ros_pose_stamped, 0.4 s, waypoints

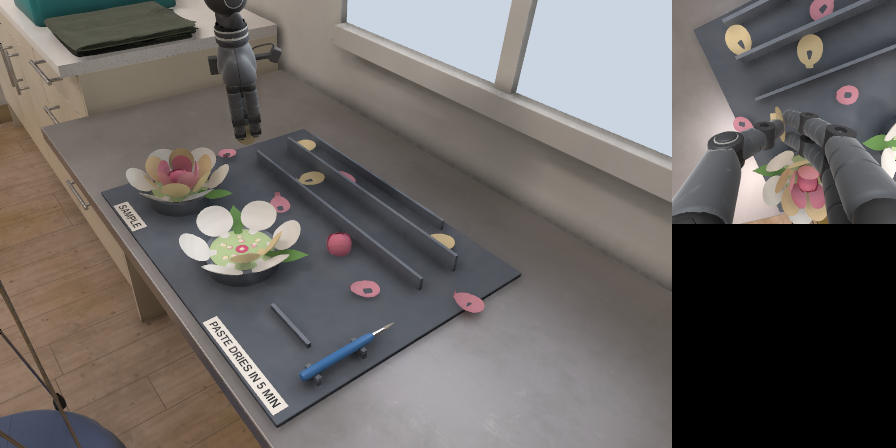R 633 -228 125, 10 -1 -100, -70 -71 -6, 0, tips 0 -10 177, 15 7 178, -15 11 178. Base. Camera -132 -900 634, 69 41 -60, 53 -85 3
pose: {position: {x: 0.6331, y: -0.2278, z: 0.1253}, orientation: {x: -0.924, y: 0.380, z: -0.047, w: 0.013}}
gripper: {position: 0.0000}
thumb: {thumb_x: 0.0000, thumb_y: -0.0100, thumb_z: 0.1768}
index: {index_x: 0.0152, index_y: 0.0073, index_z: 0.1784}
middle: {middle_x: -0.0152, middle_y: 0.0105, middle_z: 0.1779}
base: {forward: 0.0000, left: 0.0000, turn_left: 0.000}

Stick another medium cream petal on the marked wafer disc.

pose: {position: {x: 0.5369, y: -0.2794, z: 0.1277}, orientation: {x: -0.834, y: 0.546, z: -0.071, w: 0.036}}
thumb: {thumb_x: 0.0000, thumb_y: -0.0069, thumb_z: 0.1749}
index: {index_x: 0.0152, index_y: 0.0045, index_z: 0.1772}
middle: {middle_x: -0.0152, middle_y: 0.0095, middle_z: 0.1779}
